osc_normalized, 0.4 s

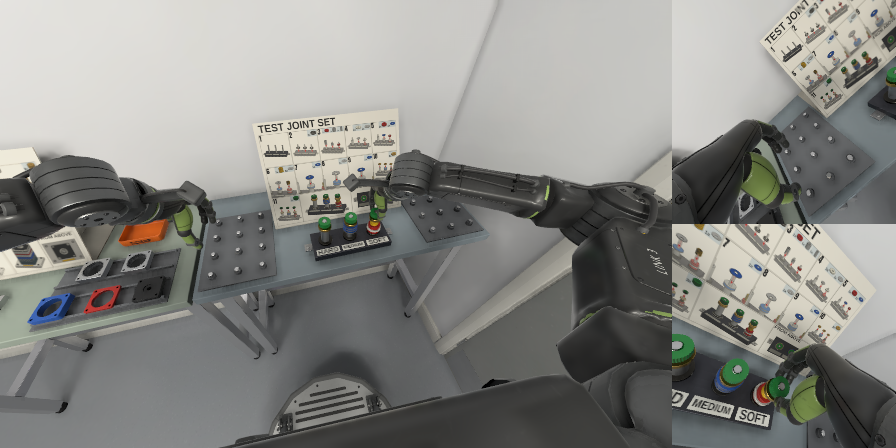R 501 -199 902, 0 -1 -100, 99 -13 0, 21, tips 10 30 123, 25 66 125, 6 65 124, -10 43 56, -22 41 51. L 448 209 970, 1 -1 -100, -100 8 -1, 53, tips 15 -13 124, 24 -81 126, 6 -81 125, -10 -40 66, -21 -39 59. Base. Head -10 48. Camera 100 -14 1331, 66 -12 -75, -17 -98 0

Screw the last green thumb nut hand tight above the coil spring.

[0.001, 0.001, -0.008, 0.000, -0.002, 0.005, 0.83, -0.086, -0.191, 0.077, 0.018, 0.084, 0.024, 0.003, 0.089, 0.038, 0.000, 0.000, 0.000, 0.000, 0.000, 0.000, 0.001, 0.000, -0.001, 0.000, 0.000, 0.000, -0.11, 0.000, 0.000, 0.000, 0.000, 0.000, 0.000, 0.000, 0.000, 0.000, 0.000, 0.000, 0.000, 0.000, 0.000, 0.000, 0.000, 0.000, 0.000, 0.000, 0.000]
